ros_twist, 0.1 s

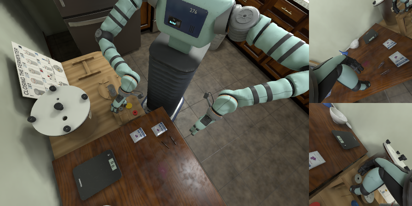R 492 -104 140, 0 0 -100, 95 -33 0, 40, tips 12 13 104, 17 65 105, 4 66 105. L 411 289 223, 0 0 -100, -97 26 0, 32, tips 13 -17 104, 17 -61 105, 3 -62 105. Base. Camera 696 170 868, -41 -16 -90, -50 87 7

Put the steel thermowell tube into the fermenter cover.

right_twist: {linear: {x: 0.000, y: 0.000, z: 0.000}, angular: {x: 0.00, y: 0.00, z: 0.00}}
right_gripper: {position: 0.030}
right_thumb: {thumb_x: 0.000, thumb_y: 0.000, thumb_z: 0.000}
right_index: {index_x: 0.000, index_y: 0.000, index_z: 0.000}
right_middle: {middle_x: 0.000, middle_y: 0.000, middle_z: 0.000}
left_twist: {linear: {x: 0.000, y: 0.000, z: 0.000}, angular: {x: 0.00, y: 0.00, z: 0.00}}
left_gripper: {position: 0.033}
left_thumb: {thumb_x: 0.000, thumb_y: 0.000, thumb_z: 0.000}
left_index: {index_x: 0.000, index_y: 0.000, index_z: 0.000}
left_middle: {middle_x: 0.000, middle_y: 0.000, middle_z: 0.000}
cmd_vel: {linear: {x: 0.000, y: 0.000}, angular: {z: 0.00}}
